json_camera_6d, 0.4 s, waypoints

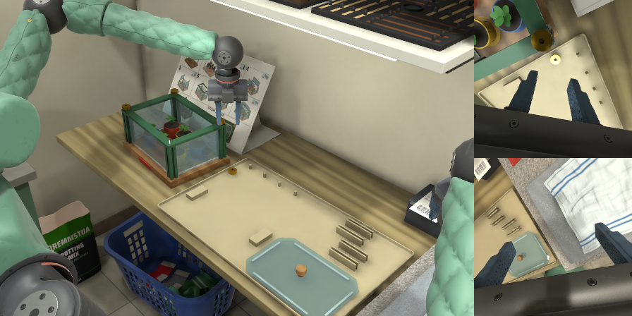R 381 141 899, 15 61 78, 39 68 -62, 110. L -25 -111 1516, 0 84 55, 100 0 0, 42. Base. Camera 920, 0 -84 -55
{"right": {"position": [0.381, 0.141, 0.899], "rotation": [0.907, -0.399, 0.137, 0.393, 0.682, -0.617], "gripper": 0.110}, "left": {"position": [-0.025, -0.111, 1.516], "rotation": [-0.001, -0.546, 0.838, 1.000, -0.003, -0.001], "gripper": 0.042}, "base": [0.000, 0.000, 0.000]}

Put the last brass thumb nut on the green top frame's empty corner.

{"right": {"position": [0.381, 0.141, 0.898], "rotation": [0.907, -0.399, 0.137, 0.393, 0.682, -0.617], "gripper": 0.110}, "left": {"position": [-0.020, -0.091, 1.517], "rotation": [-0.435, -0.492, 0.754, 0.900, -0.236, 0.365], "gripper": 0.042}, "base": [0.000, 0.000, 0.000]}
